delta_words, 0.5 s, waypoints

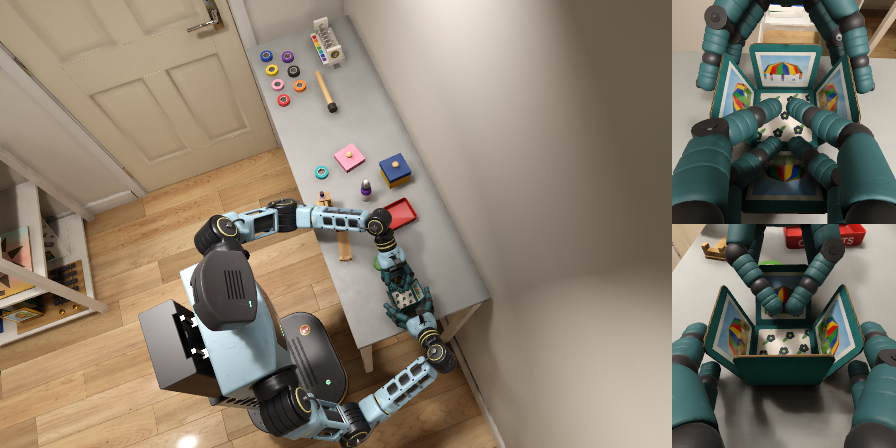R 108 1451 342, -32 50 81, 93 0 37, 112, tips 19 -66 131, 19 66 131, -19 65 131, -19 -65 131. L 89 1444 393, 29 65 -70, -93 1 -38, 3, tips 19 9 131, 19 -9 131, -19 -9 131, -19 12 132. Base. Camera 1492, -7 92 39, 100 8 0

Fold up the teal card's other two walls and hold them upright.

R left 1 tipaway 0t500500500i500499500m500500500r500500500 L left 24 up 21 away 59 tipaway 6 tipleft 3 close 1t500500499i500500499m500500499r500498499 B500500500
